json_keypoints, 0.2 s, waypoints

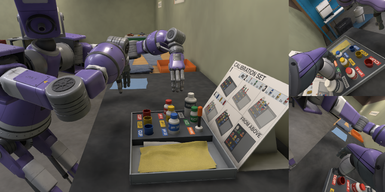R 354 103 178, 0 1 -100, -28 96 1, 51, tips 15 34 124, 21 99 125, 4 100 125, -13 100 122. L 564 204 178, 0 0 -100, -27 96 0, 50, tips 15 -34 124, 21 -99 125, 4 -100 125, -12 -100 122. Base. Camera 723 -705 480, -29 89 -36, 95 30 -3
{"right": {"points": [354.3, 102.5, 298.1, 363.8, 69.1, 177.9, 344.3, 137.2, 178.3], "thumb": [15.2, 33.9, 124.3], "index": [20.8, 99.5, 125.3], "middle": [3.7, 99.8, 125.3], "ring": [-12.6, 100.4, 121.5]}, "left": {"points": [564.1, 203.8, 298.5, 554.3, 237.5, 178.4, 573.2, 169.6, 178.5], "thumb": [14.8, -34.1, 124.0], "index": [20.8, -99.4, 125.1], "middle": [3.9, -99.6, 125.4], "ring": [-12.3, -100.1, 121.7]}, "base": [0.0, 0.0, 0.000]}

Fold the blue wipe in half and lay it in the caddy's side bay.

{"right": {"points": [354.7, 103.0, 297.9, 364.2, 69.6, 177.7, 344.8, 137.4, 178.1], "thumb": [15.2, 33.6, 124.3], "index": [20.8, 99.5, 125.2], "middle": [3.8, 99.4, 125.3], "ring": [-13.0, 100.1, 121.7]}, "left": {"points": [564.1, 204.2, 298.3, 554.4, 237.9, 178.3, 573.3, 170.0, 178.4], "thumb": [14.8, -34.2, 124.0], "index": [20.7, -99.6, 125.0], "middle": [4.0, -99.8, 125.4], "ring": [-12.1, -100.2, 121.9]}, "base": [-18.8, 33.1, -0.001]}
